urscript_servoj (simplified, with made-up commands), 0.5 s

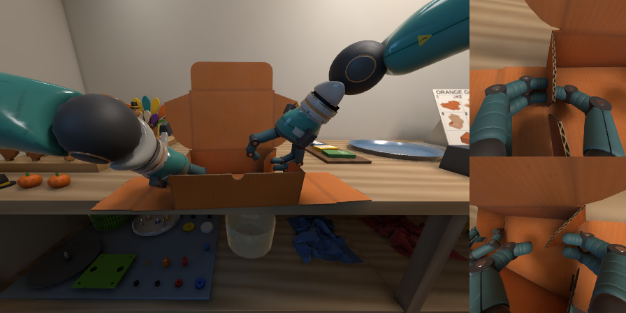R joints 102 58 -102 100 -90 27 -35, 559 -72 954, 39 49 -78, 27 -87 -41, 42, tips 0 -30 129, 12 28 131, -12 29 131. L joints 76 54 -82 116 -160 68 6, 555 118 915, 79 -10 -61, -7 -99 8, 0, tips 0 9 127, 12 -7 129, -12 -7 129. Torso joints 480. Base. Head 0 17. Camera 200 0 1080, 96 0 -29, 0 -100 0
right: servoj([1.7811, 1.0172, -1.7836, 1.7479, -1.5749, 0.4700, -0.6033])
right: rq_move(170)
right: set_thumb([0.000, -0.030, 0.129])
right: set_index([0.012, 0.028, 0.131])
right: set_middle([-0.012, 0.029, 0.131])
left: servoj([1.3264, 0.9456, -1.4246, 2.0290, -2.7947, 1.1806, 0.1062])
left: rq_move(255)
left: set_thumb([0.000, 0.009, 0.127])
left: set_index([0.012, -0.007, 0.129])
left: set_middle([-0.012, -0.007, 0.129])
set_torso([0.480])
set_base([0.000, 0.000, 0.0000])
set_head([-0.0016, 0.2998])

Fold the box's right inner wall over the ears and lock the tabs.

right: servoj([1.6548, 1.1591, -1.5650, 1.5692, -1.0009, 0.7964, -1.1551])
right: rq_move(175)
right: set_thumb([0.000, -0.029, 0.129])
right: set_index([0.012, 0.027, 0.131])
right: set_middle([-0.012, 0.028, 0.131])
left: servoj([1.3057, 0.9388, -1.4357, 2.0206, -2.8349, 1.1757, 0.1207])
left: set_thumb([0.000, 0.002, 0.123])
left: set_index([0.012, 0.000, 0.126])
left: set_middle([-0.012, 0.000, 0.126])
set_torso([0.479])
set_base([0.000, 0.000, -0.0001])
set_head([0.0012, 0.3012])
